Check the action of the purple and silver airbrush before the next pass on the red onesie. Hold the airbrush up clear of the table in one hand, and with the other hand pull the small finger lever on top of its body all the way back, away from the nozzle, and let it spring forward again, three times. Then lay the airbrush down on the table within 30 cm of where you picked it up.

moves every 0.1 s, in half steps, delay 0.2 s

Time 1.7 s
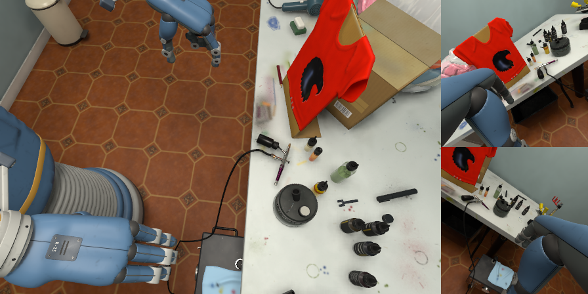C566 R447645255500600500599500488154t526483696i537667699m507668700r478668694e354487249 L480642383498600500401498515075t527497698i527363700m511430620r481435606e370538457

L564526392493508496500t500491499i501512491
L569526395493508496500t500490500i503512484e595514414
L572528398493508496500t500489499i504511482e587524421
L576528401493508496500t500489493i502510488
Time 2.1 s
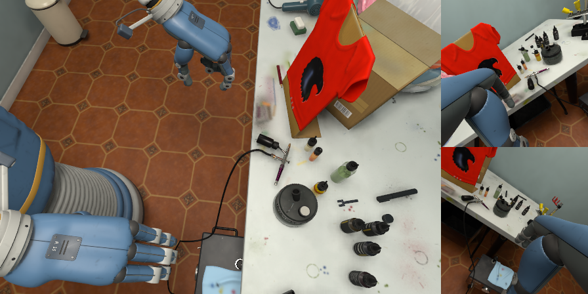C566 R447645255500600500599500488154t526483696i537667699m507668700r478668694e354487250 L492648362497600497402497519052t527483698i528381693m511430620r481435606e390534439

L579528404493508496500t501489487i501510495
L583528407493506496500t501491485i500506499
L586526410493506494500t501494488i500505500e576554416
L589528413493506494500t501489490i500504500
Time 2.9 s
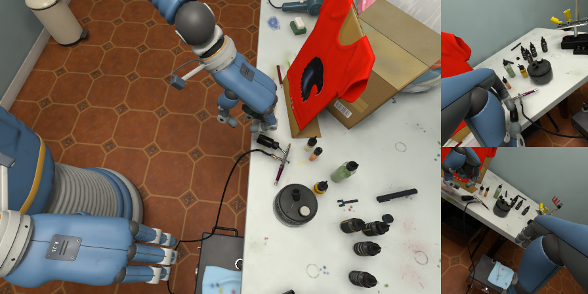C566 R447645255500600500599500488154t526483696i537667699m507668700r478668694e354486250 L518659332494599491404497529017t529457676i531399678m511430620r481435606e413546413

L555512460t501495499i501504498m500500497r500500497
L538508472t500501500i500501500m500499500r500500501
L520502486t500499499i500504499m500500499r500500499
Lt500500501i500499501m500500502r500500502
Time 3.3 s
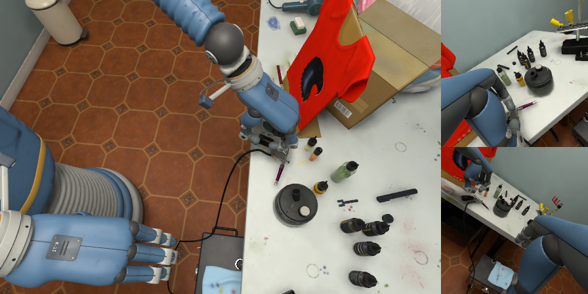C566 R447645255500600500599500488154t526483696i537667699m507668700r478668694e353487250 L531664321494599489405497531009t530450675i532401678m511430618r481435605e422558400

hold
L498492501499500498500r500500501
hold
hold
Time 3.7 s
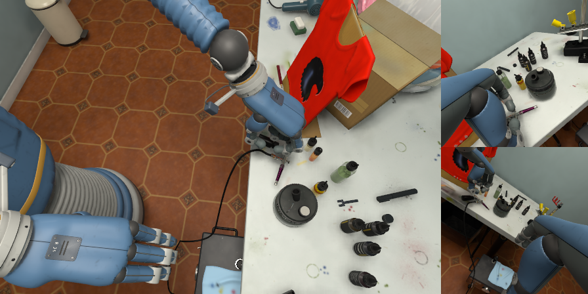C566 R447645255500600500599500488154t526483696i537667699m507668700r478668694e353487250 L533664320496599489405500531009t530450676i532400678m511430620r481436607e422558400

hold
L509506488
L522518477
L541536461
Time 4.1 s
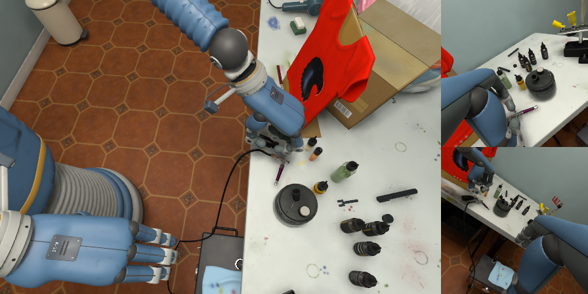C566 R447645255500600500599500488154t526483696i537667699m507668700r478668694e353487250 L533664320496599488405500531009t530450676i532400679m511430620r481435607e422559400

L551550451
L551566451500498498500
L541578459
L523580475
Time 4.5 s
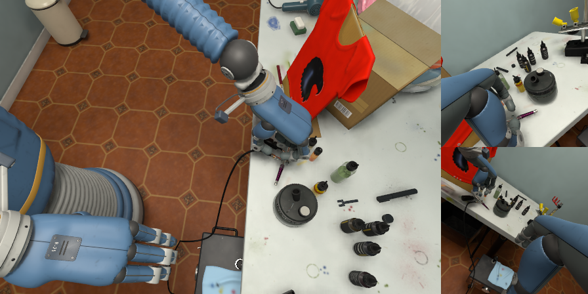C566 R447645255500600500599500488154t526483696i537667699m507668700r478668694e353487250 L539669315495599488405499531009t530450676i532400679m511430620r481435607e425566392

Re514508503 L511572488e508576461
L501554496e504560476
L498538500
L496524499
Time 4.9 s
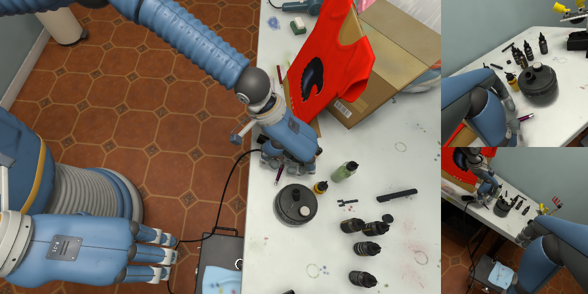C566 R447645255500600500599500488154t526483696i537667699m507668700r478668694e353487250 L545683310494599489405498531009t530450676i532400679m511430620r481435607e428579381

L497514497
L497506497
hold
hold
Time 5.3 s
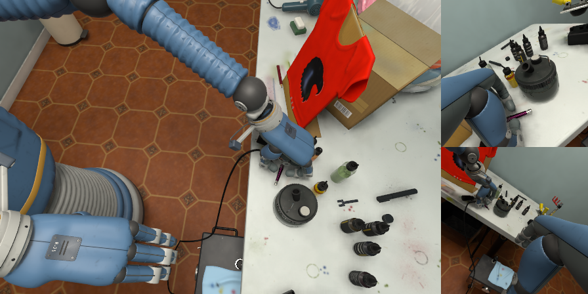C566 R447645255500600500599500488154t526483696i537667699m507668700r478668694e353487250 L546689310496599488405500530009t530450676i532400679m511430620r481435607e428583380

Lt500495500i500504500
Li500505500
L494498499i500505500
Lt500497500i501505500
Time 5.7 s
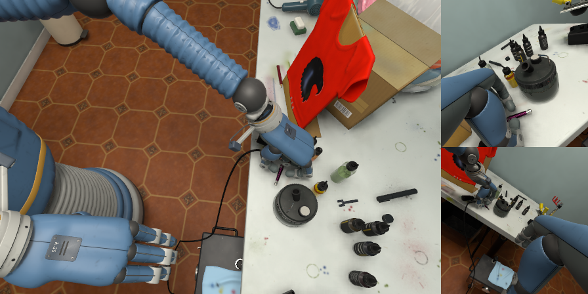C566 R447645255500600500599500488154t526483696i537667699m507668700r478668694e353487250 L546689310496599488405500530004t530447676i532403678m511430620r481435607e428583380

L494498499i501505500
Lt500497500i501505500
Lt500497500i500505500
Lt500501500i499500500
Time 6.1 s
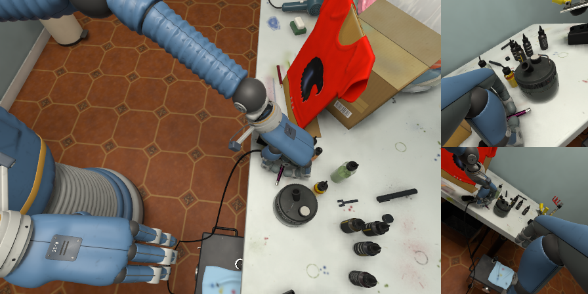C566 R447645255500600500599500488154t526483696i537667699m507668700r478668694e353487250 L546689310496599488405500530000t530444676i533409678m511430620r481435607e428583380

L494500499t501495497i501505497m500500498r500500498
L494500499t501488494i502511493m500501495r500500495
Lt502483492i503516491m500501495
Lt502485494i503514493m500501495r500500495
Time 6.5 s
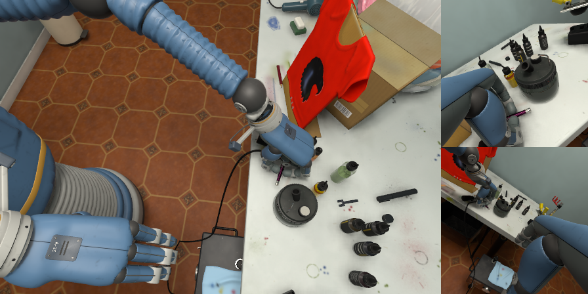C566 R447645255500600500599500488154t526483696i537667699m507668700r478668694e353487250 L546689310496599488405500530000t530443675i533411678m511430619r481435606e428583380

Lt502484494i503515493m500500495r500500495
Lm500500495r500499495
Lm500500495r500499496
Lm500500495r500499496
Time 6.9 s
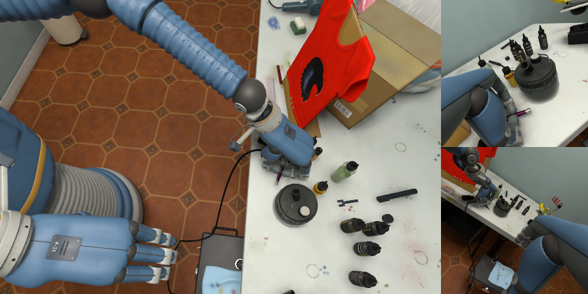C566 R447645255500600500599500488154t526483696i537667699m507668700r478668694e353487250 L546689310496599488405500530000t530441675i534412677m511431611r482435599e428583380

Rt501500500i500501500 Lm500500495r500499496
Rt528514504i501511496m500505500r500501500 Lm500500495r500499496
Rt576561495i504532484m500526495r499513496
Rt593608467i508551467m500549485r496534485 Lm500498498r500498498
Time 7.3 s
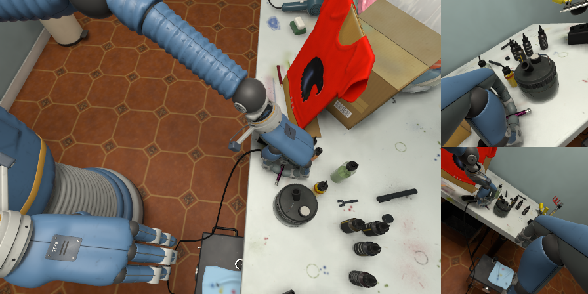C566 R447645255500600500599500488154t534485698i537668698m507669700r478669694e353487250 L546689310496599488405500530000t530441675i534412677m511431604r481434593e428583380

Rt558636435i508548463m501561470r494542479
Rt492623428i506530473m501541475r494538476 Lm500498499r500498499
Rt465576454i502513486m501519485r495528477
Rt477528484i501506493m500510490r498510491
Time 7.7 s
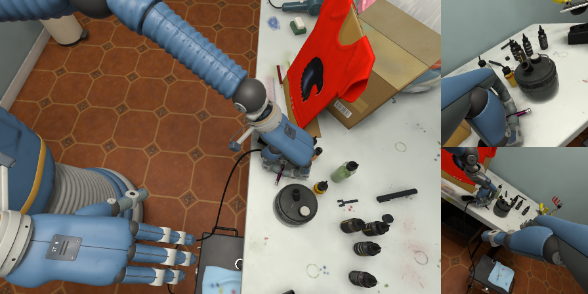C566 R447645255500600500599500488070t624631639i546720665m508734673r472714672e353487250 L546689310496599488405500530000t530441675i534412677m511429602r481431591e428583380

Rt497499503i495492508m500496504r500499500
Rt496478516i486446534m498436532r501465523
Rt480458520i486392540m500359513r506386521
Rt459440511i493375522m503351453r510351465
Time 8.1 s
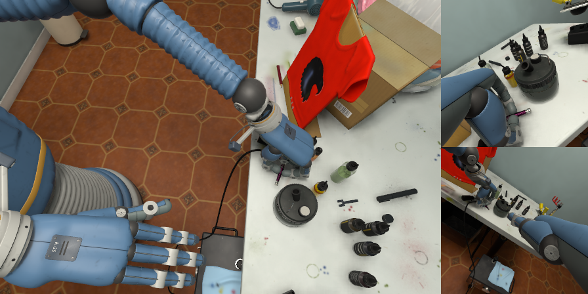C566 R447645255500600500599500488035t601653629i539706678m507721682r471715670e353487250 L546689310496599488405500530000t530441675i534412677m511428602r481431590e428583380

Rt432437492i501411500m504406421r510389423
Rt437439494i501464495m503471444r505458434
Rt437439493i500493498
Rt444441487i499498499m500499495r500499490
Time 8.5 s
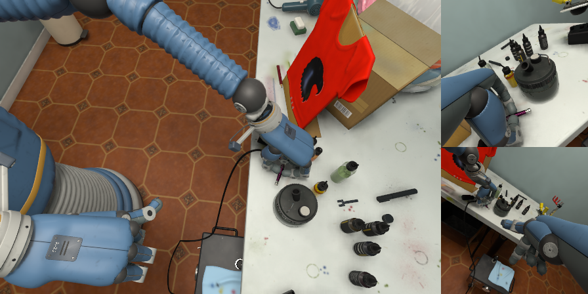C566 R447645255499600500599501488000t601634641i532586701m510572630r481565624e353487251 L546689310496599488405500530000t530441675i534412678m511428602r481431590e428583380

Rt444439483i499495499m500500498r500501493 L494494499
Rt447442486i499495498 L494484499
Rt445439483i498495499 L494468499
Rt446439483r500500499 L494442499
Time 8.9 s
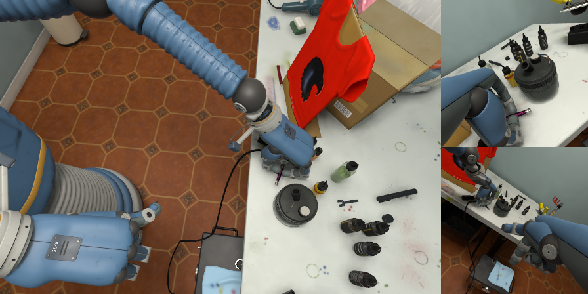C566 R447645255500600500599500488000t596632646i530589702m510570620r481564608e353487250 L546689310496599488405500530000t530441675i534412678m511428602r481431590e428583380

Rt449441485i497496499 L492418498499502498500
Rt450441485i496496498 L484400498492508492500
Rt448438483i496495498 L473396502483516486500
Rt448438483i495495498 L463406501476522480500e478484606
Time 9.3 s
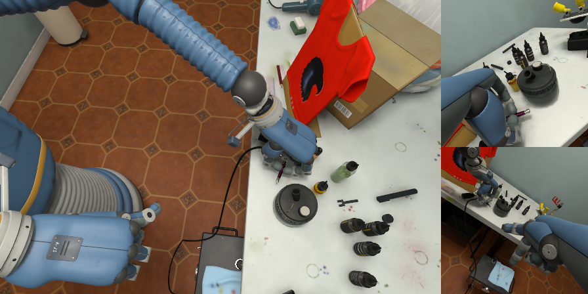C566 R447645255499600500599501488000t597632645i529590702m510570620r482565607e353487250 L545679309498599487405502531000t529440675i534412678m511428602r481431590e428575384

R500496500t451440485 L456416502472524479500e471512618
R514488501507500498500t452441485i494496498 L451430498470526478500
R530480503516500496500t449438484i494496498 L449438498468526478500
R550468504527500492500t451440485 L447448497468526478500
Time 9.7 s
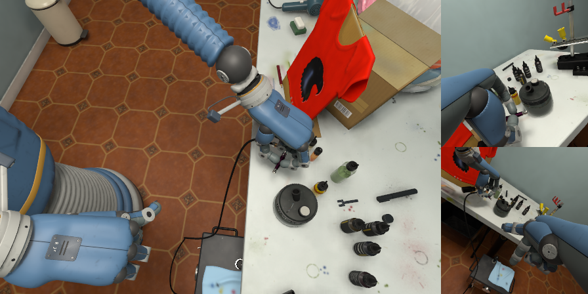C566 R447644255499600500599501488000t597632645i530589702m510570620r482565606e353487250 L540666309507597475410517541000t529440675i534412678m511428602r481431590e424569399

R563462505535498490500t451441486 L448452495470524478500
R566458506540498489500t449438484 L449456498470524478500t504485493i502515491
R565460506542498490500t449438484 L449458498470524478500
R559462504542500488500t451441486 L451462500470524478500e450670554
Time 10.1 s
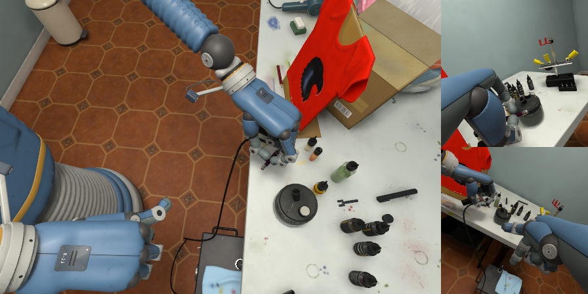C566 R457639258504598518599498489000t597632645i529589702m510570620r482565606e360487223 L531656307516588456422539549000t529440675i533412678m511428602r481431590e416582422

R554466505542500488500t452440485 L453464505470524478500e450662535
R552468505544500488500t451440486 L454466503468524478500e453656515
R554470505544498488500t448439488 L452466501468526478500e457650498
R554470505546498489500t443435490i494496498 L453466499466526477500e459642484
